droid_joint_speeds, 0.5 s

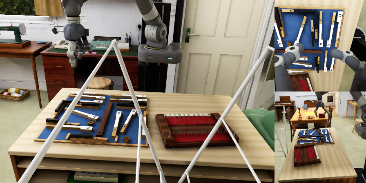R joints 41 31 2 80 -26 83 119, 528 -391 250, -3 0 -100, -100 3 3, 63, tips 0 -53 176, 30 125 157, 0 33 162, -30 125 157. Torso joints 787. Base. Camera 1553 -67 570, -91 -3 -42, -4 100 3

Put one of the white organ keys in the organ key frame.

[0.08, -0.17, 0.04, 0.47, 0.09, -0.36, 0.15, 0.81, 0.000, 0.035, -0.036, 0.000, 0.000, 0.000, 0.000, -0.021, 0.000, 0.000, 0.000, 0.000, 0.001, 0.000, 0.000, 0.000]
